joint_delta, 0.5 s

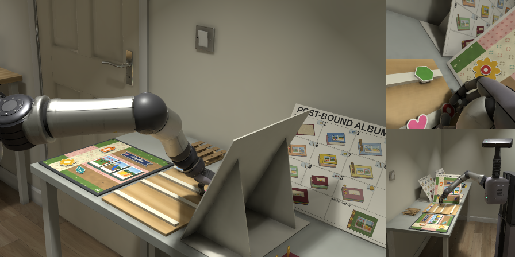R joints 117 69 26 91 50 52 -49, 489 -476 816, 26 5 -96, 17 -99 0, 9, tips 14 24 90, 15 55 91, 6 36 61, -8 33 54. Torso joints 759. Base. Camera -723 -888 1509, 87 35 -35, 38 -92 3

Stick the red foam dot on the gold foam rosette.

R520510498509504512486491t500503499i501497500m500500496r500500496 B500500500
